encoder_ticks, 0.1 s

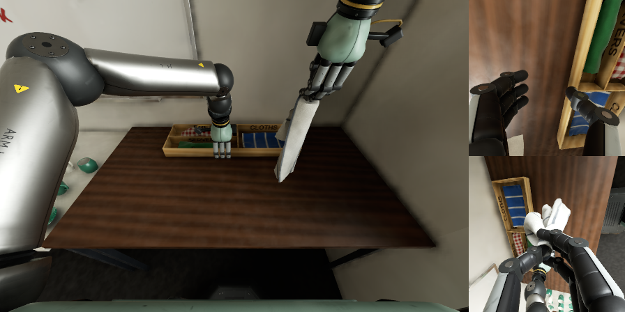R joints 160 28 -125 101 -77 45 -28, 508 -189 456, 26 1 -97, -97 -1 -26, 0, tips 0 -5 145, 23 -5 143, 0 12 150, -23 -3 143. L joints 114 10 -117 82 -69 19 -17, 615 47 164, 14 0 -99, 99 1 14, 57, tips 0 38 145, 23 -36 146, 0 -36 147, -23 -36 147. Torso joints 688. Base. Head 0 46. Camera 134 0 616, 70 0 -72, 0 -100 0
3865,2368,620,3192,1172,2558,1727,0,0,-5,145,23,-5,143,0,12,150,-23,-3,143,3345,2160,722,2980,1267,2259,1850,57,0,38,145,23,-36,146,0,-36,147,-23,-36,147,688,0,0,2048,2048,2569

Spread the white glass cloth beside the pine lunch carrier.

3864,2367,620,3191,1172,2558,1727,0,0,9,136,23,-7,142,0,-6,142,-23,-4,142,3345,2160,722,2979,1267,2260,1849,57,0,38,145,23,-36,146,0,-37,147,-23,-37,147,688,0,0,2048,2048,2569
